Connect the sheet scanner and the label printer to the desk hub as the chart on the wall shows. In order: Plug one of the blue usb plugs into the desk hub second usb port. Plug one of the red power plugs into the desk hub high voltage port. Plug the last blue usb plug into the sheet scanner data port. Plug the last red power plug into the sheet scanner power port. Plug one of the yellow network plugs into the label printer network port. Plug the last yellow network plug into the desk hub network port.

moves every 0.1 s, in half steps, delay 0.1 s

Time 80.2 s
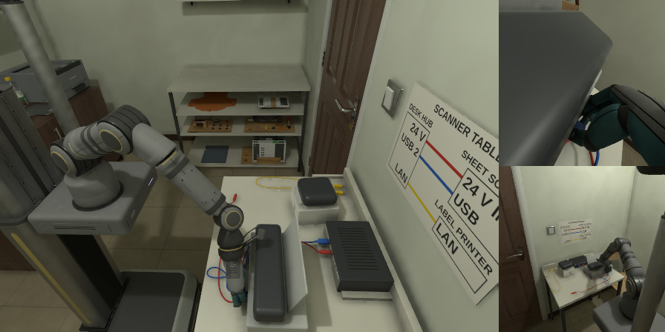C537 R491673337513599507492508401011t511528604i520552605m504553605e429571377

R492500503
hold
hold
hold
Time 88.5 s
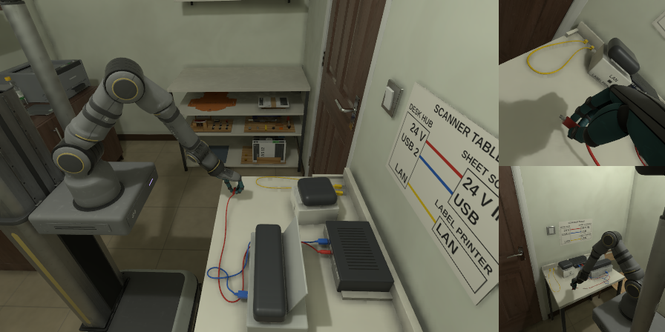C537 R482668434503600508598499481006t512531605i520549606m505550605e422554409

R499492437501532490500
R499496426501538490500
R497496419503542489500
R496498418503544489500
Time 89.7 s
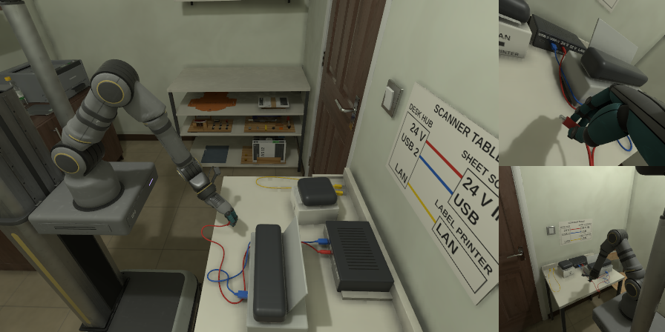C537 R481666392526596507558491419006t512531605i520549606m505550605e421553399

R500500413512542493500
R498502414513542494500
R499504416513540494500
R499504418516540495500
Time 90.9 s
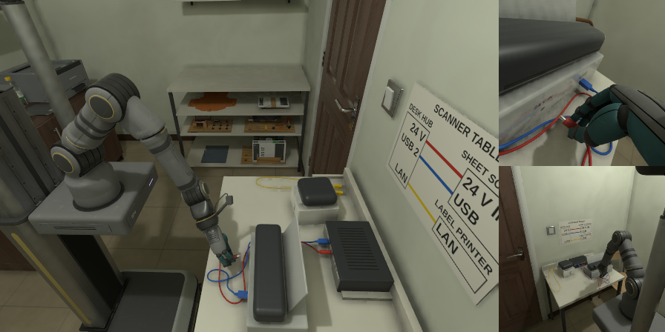C537 R482670364535593508513504401006t512531605i520549606m505550605e423557388

hold
hold
hold
hold
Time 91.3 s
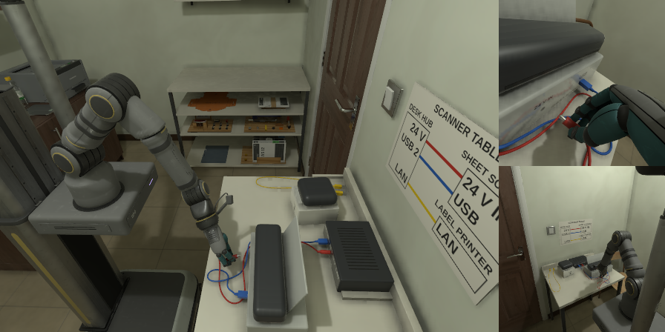C537 R482670364535593508513504401006t512531605i520549606m505550605e423557389

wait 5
R507502500505506504500
R513506502509512506500
R518510503514520510500
R519512505516522514500
R521512503516522514500
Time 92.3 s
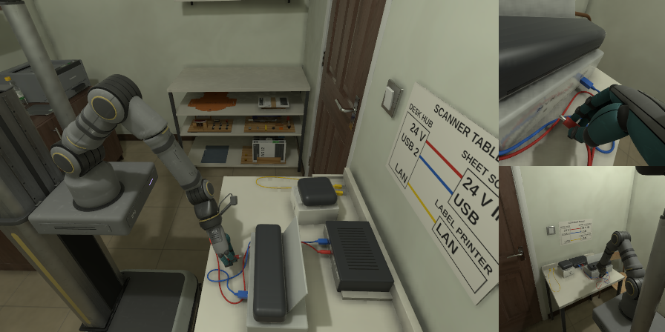C537 R484671364532594510505509401006t512531605i520549606m505550605e425559388

R520510502513518513500
R519508500511514510500
R517504501506510506500
R513502502504506502500
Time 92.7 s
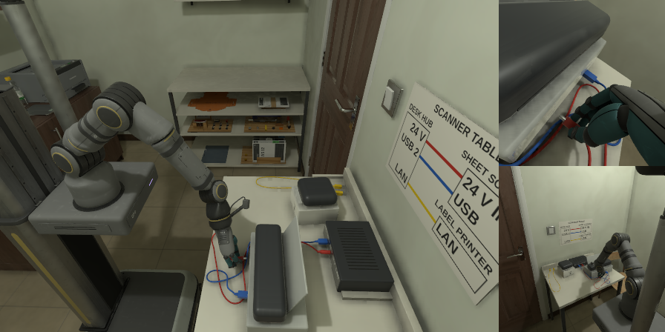C537 R487673365526595515493517402006t512531605i520549606m505550605e427563385

hold
hold
hold
R503498498
R507498496
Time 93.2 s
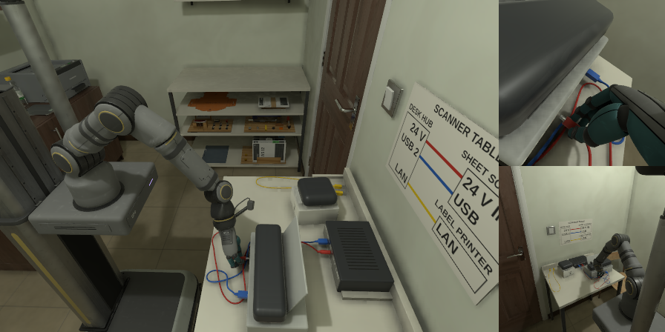C537 R488673365526595515491518402006t512531605i520549606m505550605e427563385

R510500496t505522490
R509500499
R509500499t502518492m500493497
Rt502512494
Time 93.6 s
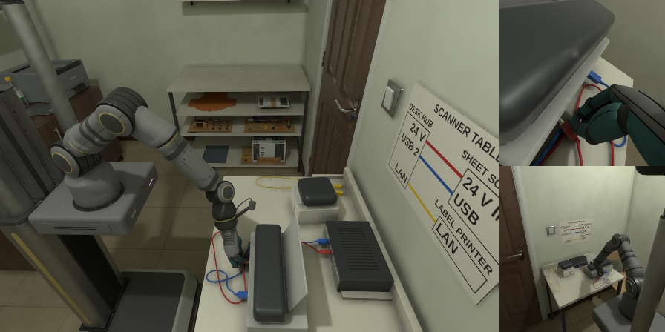C537 R490673365526595515491518402000t513540601i519544604m505544602e428564384

R503500498t500493503i501501501m501503503
R502500499t500496503i501498501m500500502
R502500499498500501500m500498502
Ri500496500m500496501
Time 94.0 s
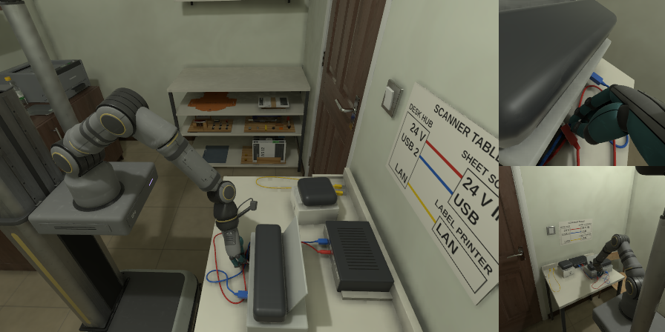C537 R491673365526595515491518402000t513536604i520545606m505545605e428564384

Rt501507497i498496498m500497498
Rt501508497i498495498m500497498
R498500501499506503500t500504498i499499499m500500498
R498498504497514507500t500495500i500505500m500506500
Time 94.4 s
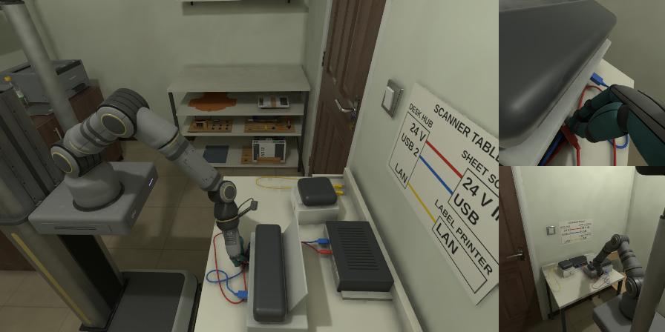C537 R491673365526596514491517402000t513537604i520543605m505543605e428565385

R498498508496522512500t500487501i502513501m500512501
R498498508494526513500t500486501i500513500m500512501
R498500508494526513500i500509500
R497500507494524513500
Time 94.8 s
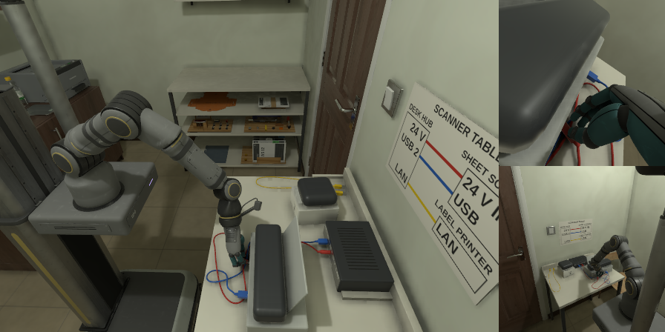C537 R490673366521597509477514404016t513526604i521554606m505555605e431568386

R497500507494524513500
R499500506494524513500
R499506506496520509500t500499500
R500514504
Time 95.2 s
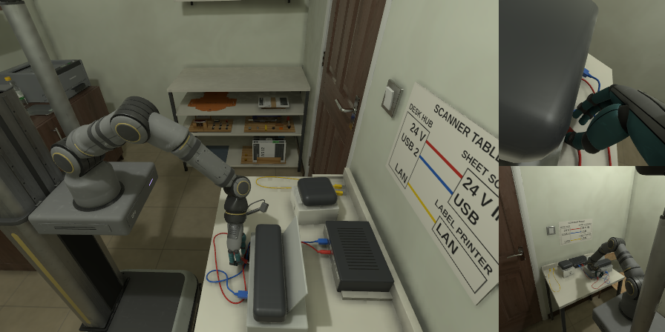C537 R489673367514599503463508408021t513523604i520556605m505557605e434572387

R500522500499504503500
R502522499
R503518498
hold
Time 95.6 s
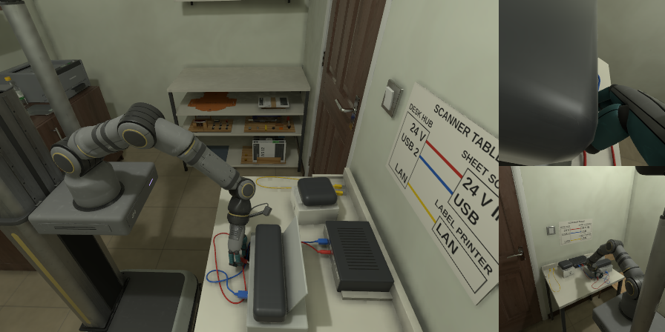C537 R489677367512599502460507409022t513522604i520556605m505557605e435575387

R502506499
hold
Rt500504500i500496500m500496500
Rt500505500i500495500m500495500
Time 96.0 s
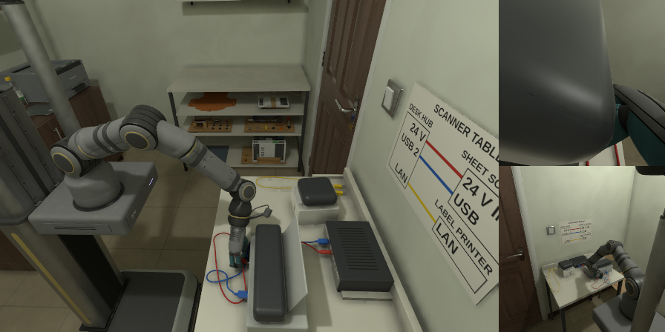C537 R490678367512599502459507409021t513522604i520556605m505557605e436576387

Rt500505500i500495500m500495500
Rt500505500i500494500m500495500
Rt500504500i500494500m500495500
Rt500504500i500494500m500494500
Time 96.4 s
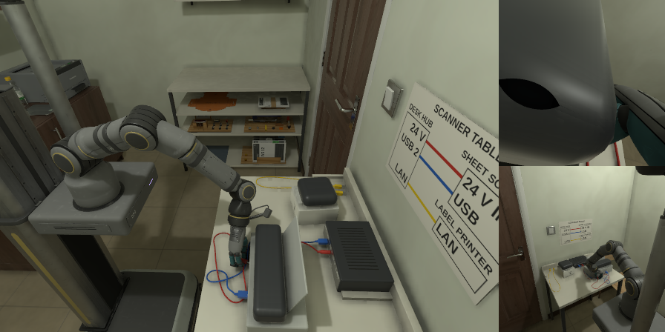C537 R490678367512599502459507409010t513528605i520551606m505551606e436576387

Rt500500499i500492499m500499499
Rt500504499i499495499m500497499
Rt501513496i498492497m499493497
Rt502521493i497489496m499490496
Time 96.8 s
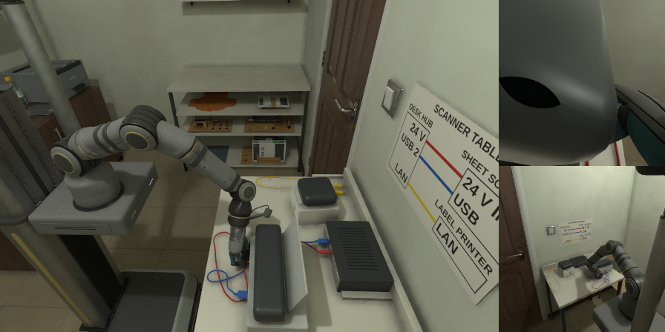C537 R490678367512599502460507409009t512527605i521548606m506548606e436576387

Rt503525490i497488494m499488494
hold
R500498500i497488495
R497492499
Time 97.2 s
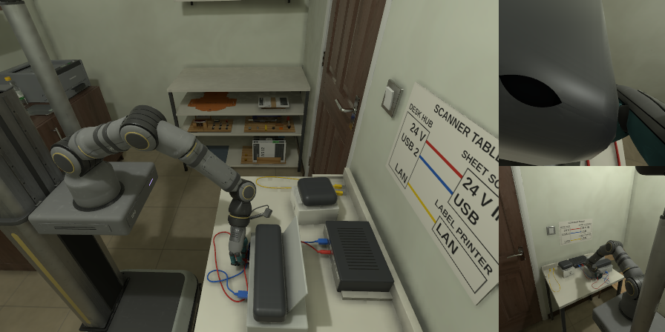C537 R490678367512599502460507409006t512529605i520547605m505547605e436576387

R493484500
R490480499500498500500
R487480501499492498500
R486482500498486497500
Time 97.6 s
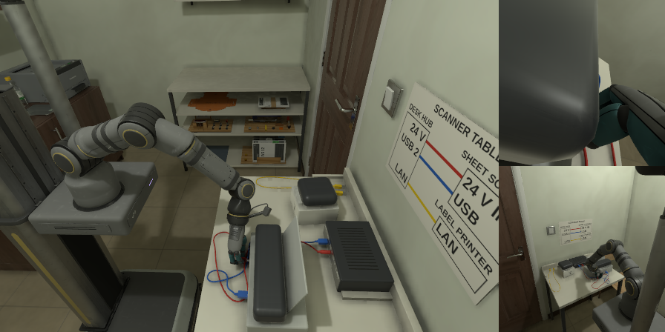C537 R489676367512599502460507408006t512529605i520548606m505547605e434573387

R483484496497478495500
R484488493497470495500
R485492491496464493500
R485496491496462493500
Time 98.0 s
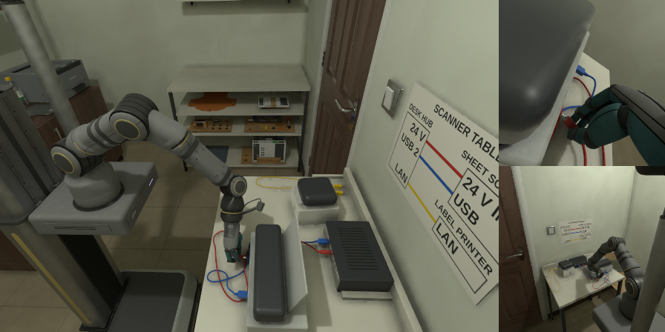C537 R486673366515599502474506404006t512529605i520548606m505547605e431567388

R485498491495462492500
R486500492495462492500
R486502492495464492500
R487502494495468492500
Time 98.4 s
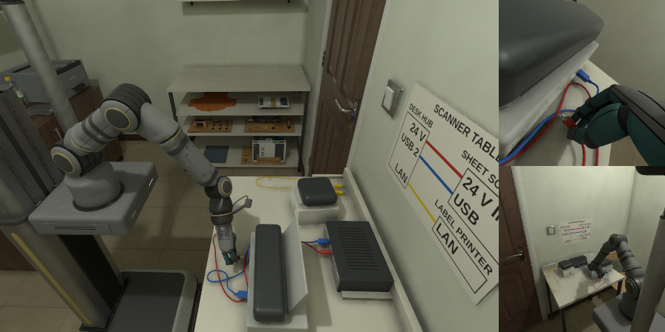C537 R484673365520598503497503400006t512529605i520548606m505547605e428562389

R490502495496474493500
R493502497497480495500
R496502498498486497500
hold
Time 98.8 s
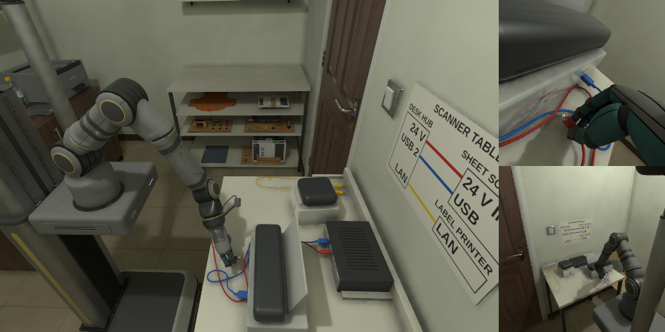C537 R482673364523597504513501401006t512529605i520548606m505547605e426560390

R499500498
hold
hold
hold
R503502501500508507500
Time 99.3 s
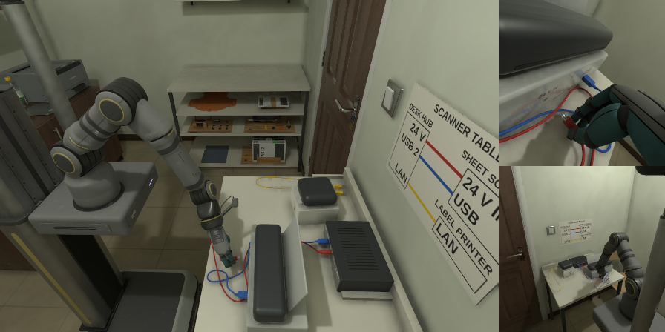C537 R482673364523597504515500401006t512529605i520548606m505547605e426560390

R504506502500518514500
R503510505499526522500
R501510506500528523500
R501510506500528523500
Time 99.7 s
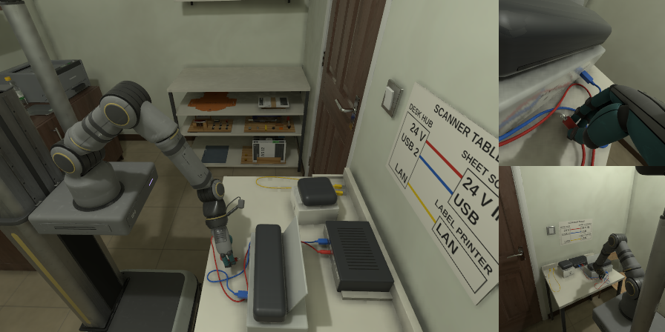C537 R482675365513599501502501400006t512529605i520548606m505547605e429563390

R503510505500528523500
R502510503500528523500
R503510505501526521500
R499512503500518514500
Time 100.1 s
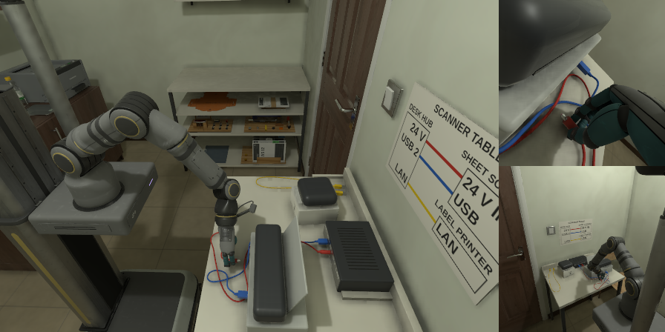C537 R482677366500600500485500401006t512529605i520548606m505547605e433570388

R499512503t502518493i499491496m499492496
Rt501506498i500497499m500497499
Rt500499500i500501500m500501500
Rt500499500i499501500m500501500
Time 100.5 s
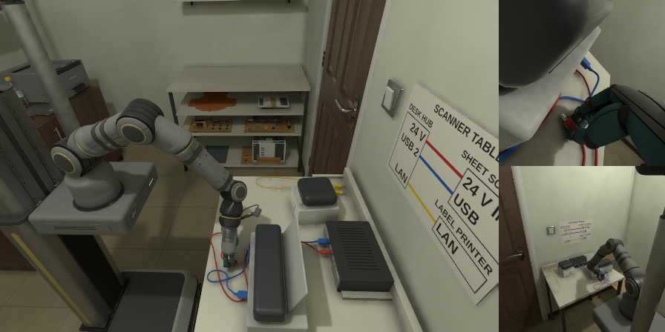C537 R482678366496600500481499402008t512528605i520548606m505548606e434572388

Rt500499500i499502500m500502500
Rt500498500i499502500m500502500
Rt500496500i500506500m500506500
Ri500504500m500505500
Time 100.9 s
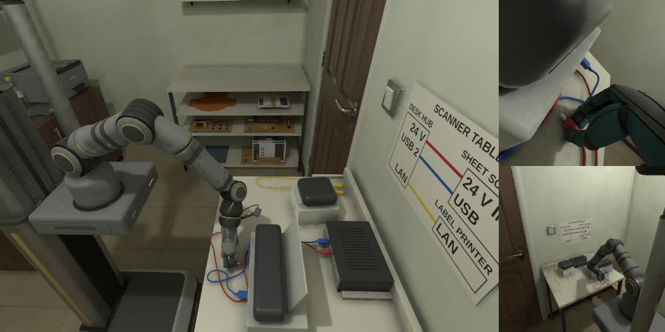C537 R482678366497600500482499402014t512525605i519551606m505551606e434572388

Rt500499500m500503500
hold
Rt501501500
R500504500494500490500
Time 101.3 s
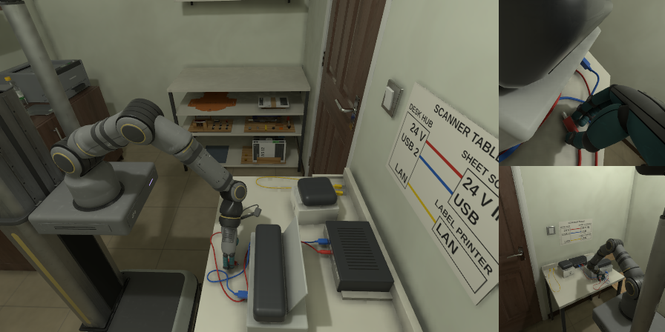C537 R482678366497600500482499402018t512524605i520554606m505554606e434572388

R498506501487500480500
R498506504487498480500
hold
hold
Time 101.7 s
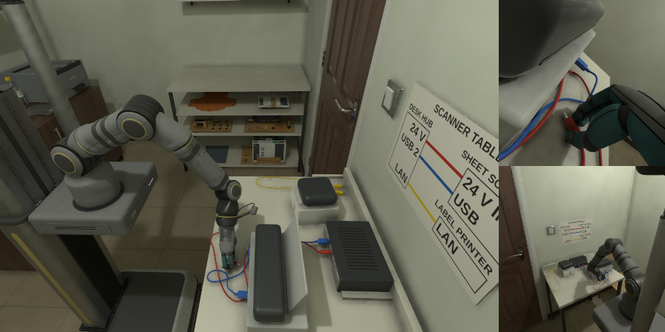C537 R482679366507600494482495402016t513525605i520554606m505554606e434571392

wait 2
Rt500505500i500493500m500494500
hold
Rt500506500i500492499m500494499
Rt501502499i500497499m500494499
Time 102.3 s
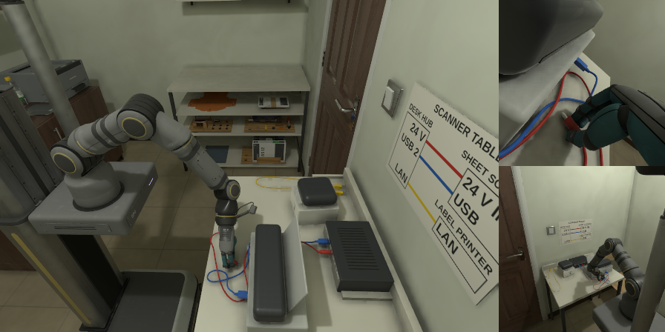C537 R482679366507600494482495402010t512527605i520550606m505549606e434571392

Rm500494499
Rt501508498i499495499m500498499
Rt502517495i499491497m499496497
Rt503525491i498488495m499493495
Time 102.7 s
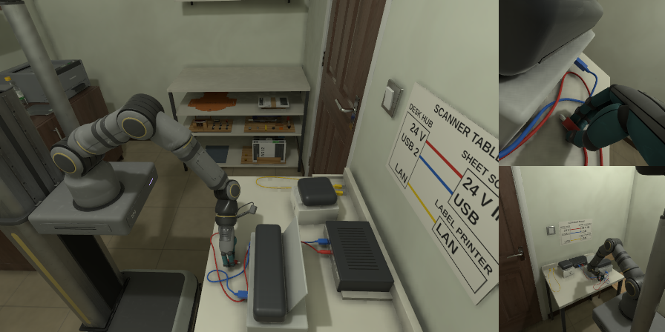C537 R482679366507600494482495402008t512526605i520548606m506547605e434571392

Rt503525490m499491495
hold
R498500497
R498494497
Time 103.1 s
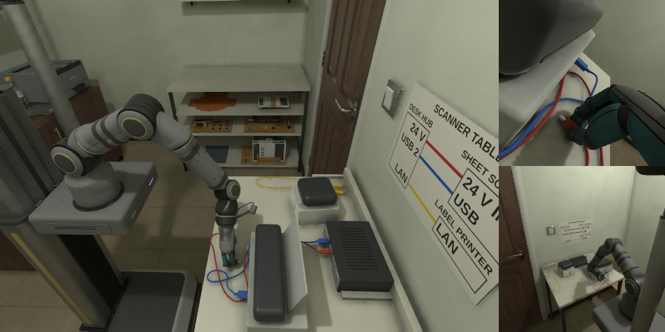C537 R482679366507600494482495402006t512528605i521547605m505547605e434571392

R500488496501494497500
R499482494504482491500
R499482491503470486500
R498484489504464483500
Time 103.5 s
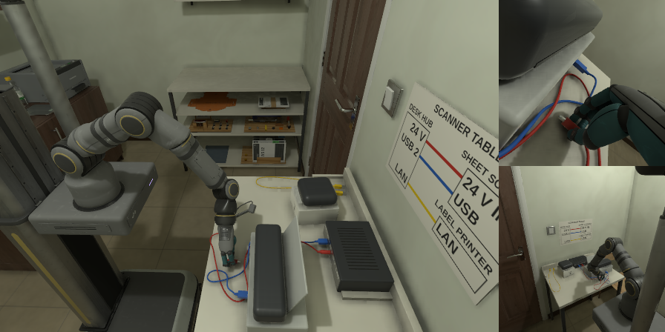C537 R482677366510599495488497401006t512528605i521547605m505547605e431567392

R499484491504462483500
R497484492506462482500
R496488493506470487500
R498494497505482492500
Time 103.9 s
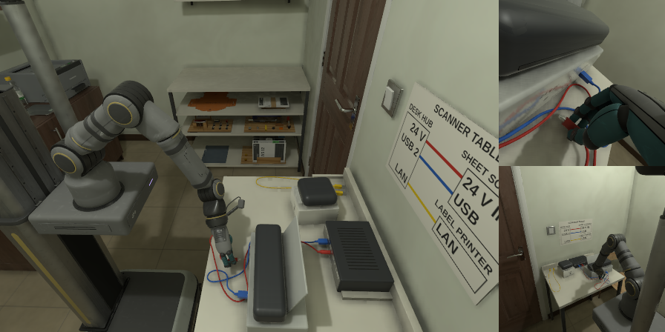C537 R482674364521598501511499401006t512528605i521547605m505547605e427561392

hold
R502498499
hold
hold
R509500499498512501500
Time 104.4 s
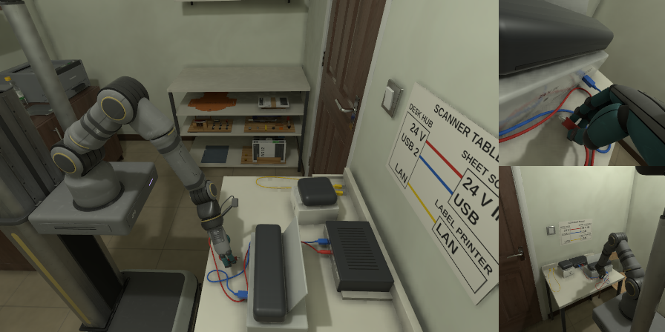C537 R482673364523597504516500401006t512528605i521547605m505547605e427560392

R518500503499522503500
R525500506499530503500
R525500506500532504500i497488495
R525498503499526503500
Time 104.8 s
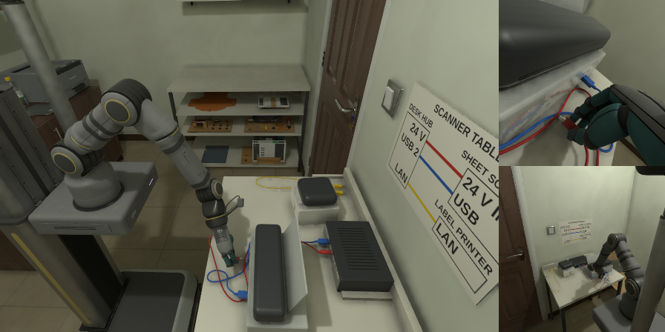C537 R485673364522598500503500400006t512528605i521547605m505547605e429563392

R524500501499518503500
R516500499500510500500
R509500499
R502498499
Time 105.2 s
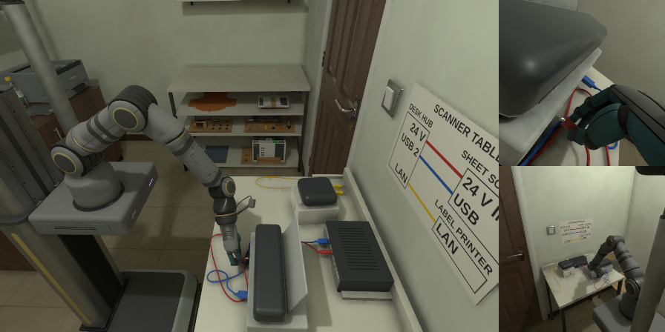C537 R488674365521598498492500400006t512528605i521546605m505547605e431566392

hold
hold
R502498499500502500500
R503498498501504502500
hold
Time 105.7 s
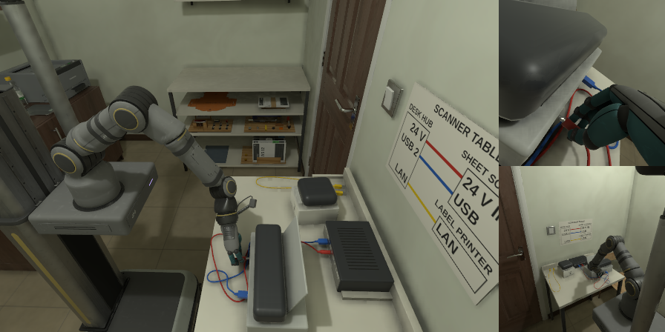C537 R488673365521598498491500400006t512528605i521546605m505547605e431566392

R503500498
R506500499502502499500
R507500500
R509500499t505524490i496488495
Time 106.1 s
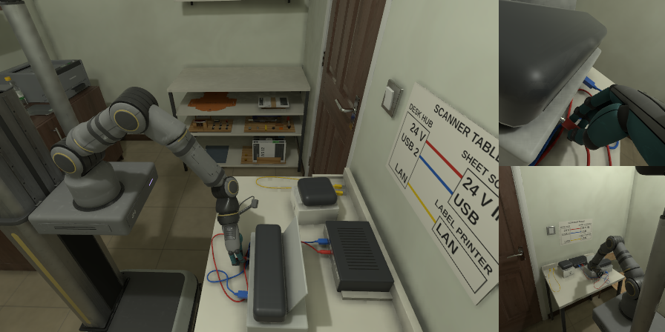C537 R489673365520598498489501401006t511528605i521546605m505547605e431566391

hold
R507500500
hold
hold
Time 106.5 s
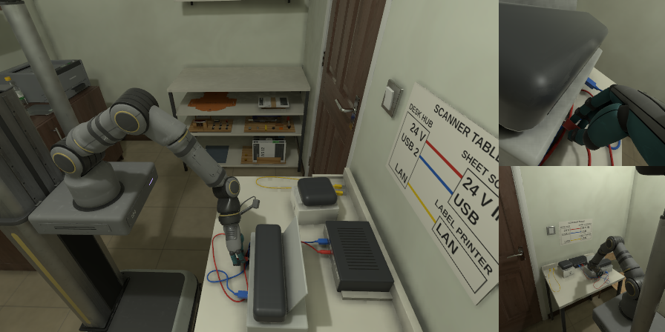C537 R490673365520598498489501401006t511528604i519546605m505547605e432567391

hold
R506496499501500509500
R508494497502500518500
R511494498501500516500
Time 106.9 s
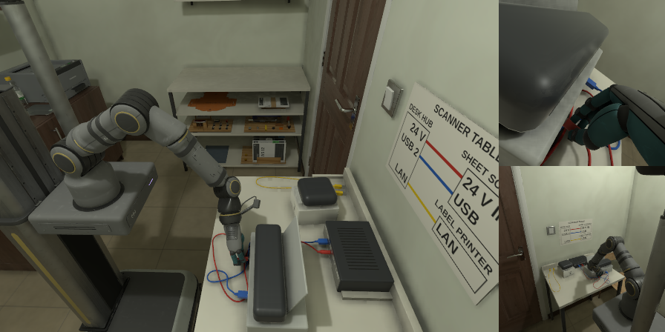C537 R490673365516599499489501401006t511528604i519546605m505547605e432568390

R511498498
R512500500
R512500500t508524491m500490495
R513498502
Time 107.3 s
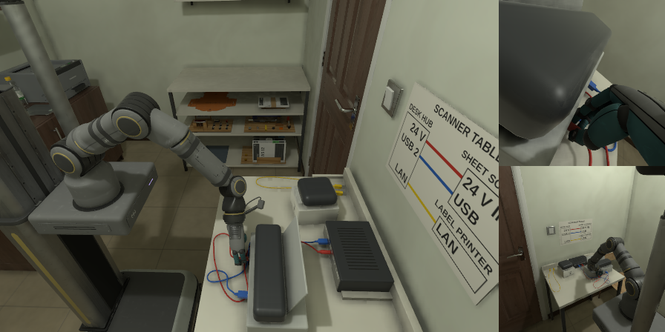C537 R491673364512599499489500401006t510529604i519546605m505548605e433569390

R514498500
R514500500
R514500500
R514500500
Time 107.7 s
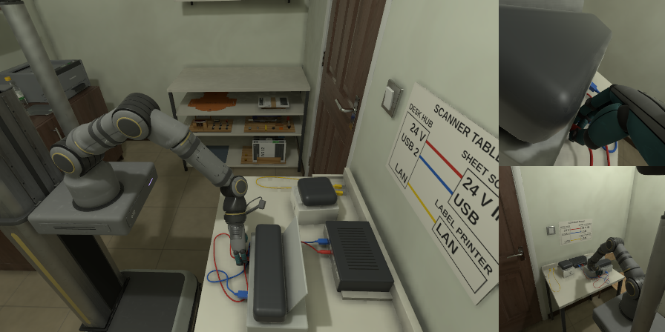C537 R491673364512599499489500401005t509529605i519546605m506548605e433569390

Rt510524490
hold
hold
R513500502t512524490i498490496m499489494
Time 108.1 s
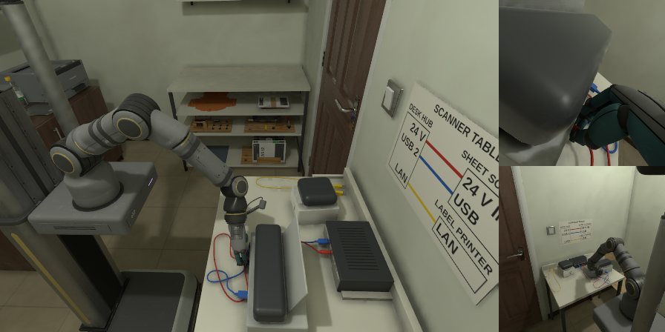C537 R492673364512599499489500401005t509529604i519546605m506548605e433570390

hold
R510500501
R510500501
hold
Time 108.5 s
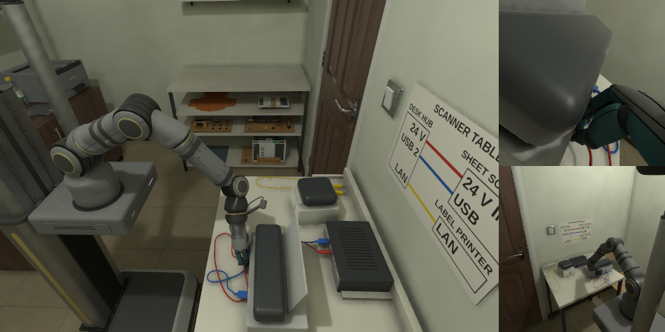C537 R492673364512599499489500401005t510529605i518546605m506547605e433570390

hold
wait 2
R500500500
R491500501t512524490
R490502499
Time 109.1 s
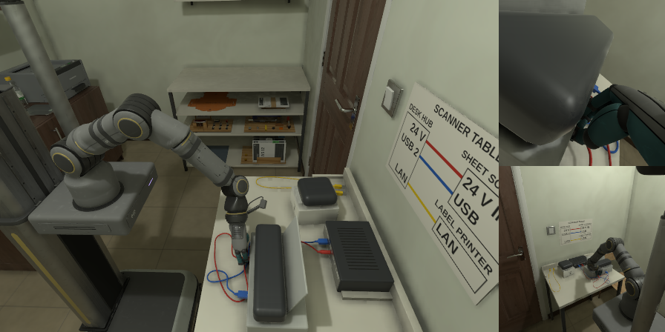C537 R492672364512599499489500401005t512529605i518546606m506547605e433569390

R493502500501500502500
hold
Rt506524489
hold
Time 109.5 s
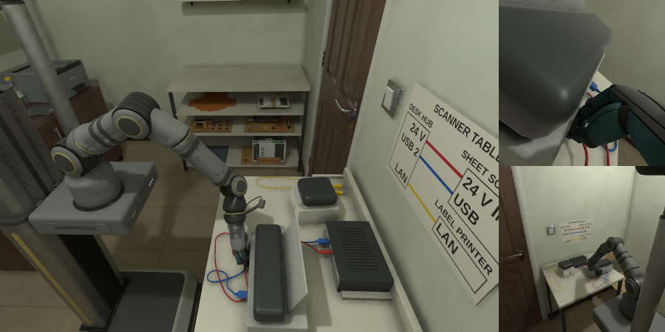C537 R491673365512599499489501401005t515529605i519546606m507546604e433569390

R499500498t504518493i499492497m498493497
Rt502506498i500497499m499497499
R500500500500500500500t500499500i500501500m500501500
Rt500499500
R501498502t500499500i499502500m501502500
R499484506500498500500t501498500i499502500m501503500
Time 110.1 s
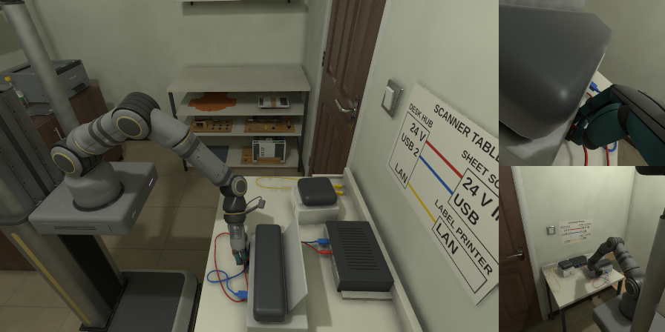C537 R491673365512599499489500401009t514526605i519548606m506548605e432569390

R494470513499496498500i500503500
R485456533501490497500t500498500i501505500m500504500
R475452555500484496500t499499500i501504500
R468452581499476494500t498500500m499502501
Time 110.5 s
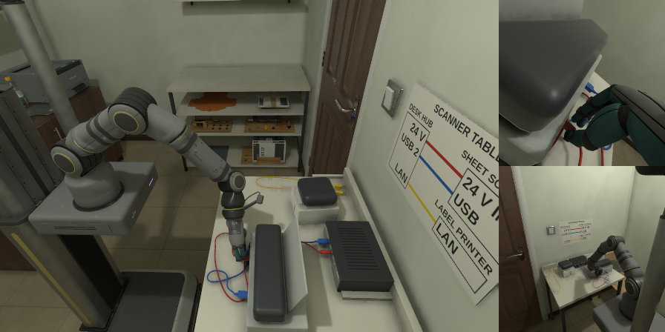C537 R490667368513599500493500400015t515524605i519552606m507552605e429562392

R462456601497472492500i501501500
R457462613499468491500
R458466618499468491500m499500500
R457472621499468491500
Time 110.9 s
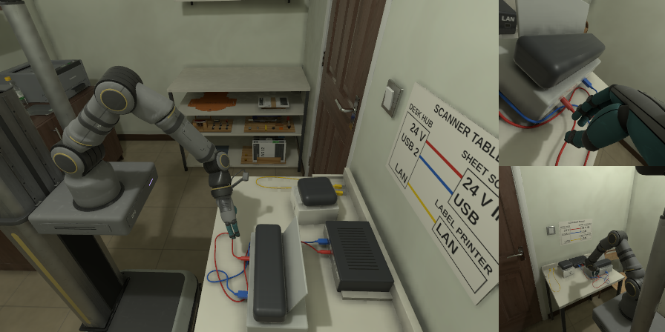C537 R483660386518598501510499401016t513525605i520553606m506553606e421553400

R459476620497468492500
R461482616497470492500
R466484604497472492500
R472488588499476494500
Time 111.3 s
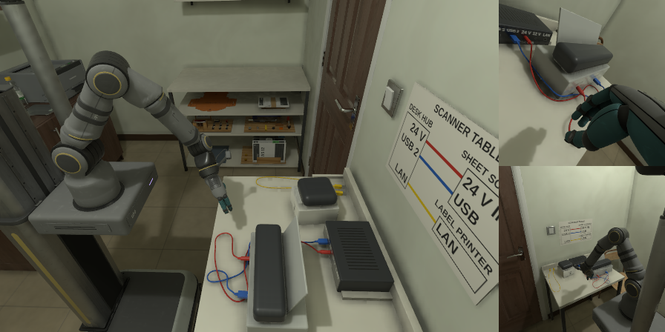C537 R476656407523597503529496404016t513525605i520553606m505553605e415548407

R477492569497482495500
R486496542498488497500
hold
hold
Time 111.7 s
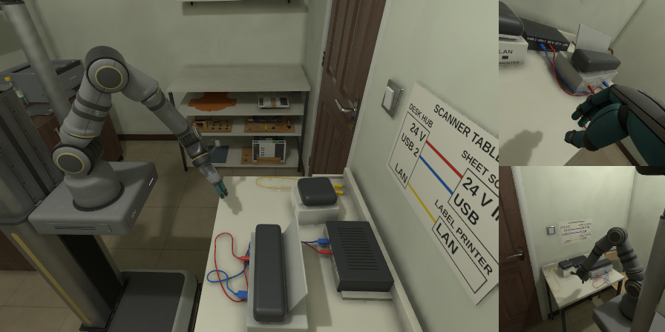C537 R473654418526596504539493408016t513525605i520553606m505553605e414547410

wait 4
R501500497
hold
hold
B500501498
B499505494
